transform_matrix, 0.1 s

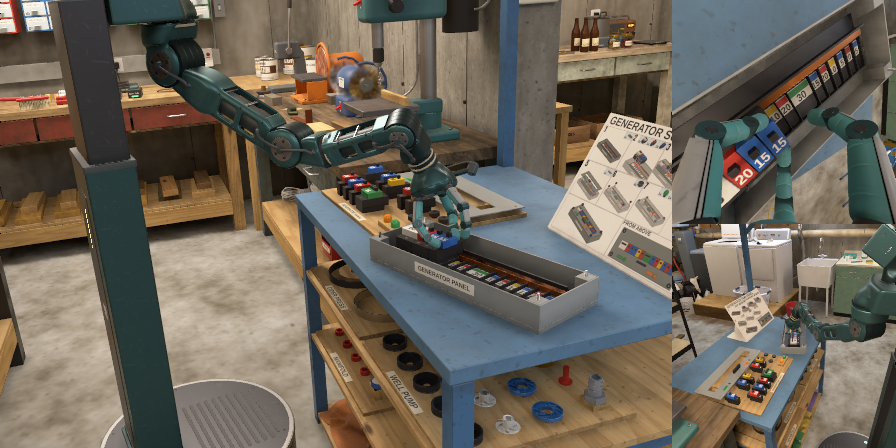R 464 -522 81, 3 -48 -88, -79 -54 27, 51, tips 0 -30 151, 35 20 153, -27 16 153. Base. Camera -309 -1545 576, 42 84 -34, 88 -47 -6
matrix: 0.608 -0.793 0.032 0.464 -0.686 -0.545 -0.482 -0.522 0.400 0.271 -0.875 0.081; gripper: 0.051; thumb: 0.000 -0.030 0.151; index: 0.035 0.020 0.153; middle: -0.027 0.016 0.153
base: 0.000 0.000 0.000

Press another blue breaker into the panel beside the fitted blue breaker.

matrix: 0.610 -0.792 0.028 0.463 -0.689 -0.547 -0.476 -0.520 0.392 0.271 -0.879 0.064; gripper: 0.036; thumb: 0.000 -0.029 0.154; index: 0.034 0.020 0.153; middle: -0.024 0.014 0.152
